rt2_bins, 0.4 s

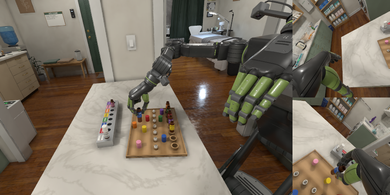R 565 -246 137, 4 -1 -100, 97 -22 4, 13, tips 15 32 124, 23 60 125, 6 61 125, -9 41 57, -21 40 52. L 448 129 335, 0 0 -100, -100 0 0, 96, tips 15 12 123, 21 -106 124, 4 -106 125, -13 -107 122, -28 -104 102. Base. Camera 746 290 511, -33 -81 -48, -91 41 -6

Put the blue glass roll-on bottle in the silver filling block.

0 184 75 133 129 130 120 254 127 127 128 128 129 129 129 129 128 127 129 127 128 128 128 128 128 128 128 128 128 0 128 128 128 128 128 128 128 128 128 128 128 128 128 128 128 128 128 128
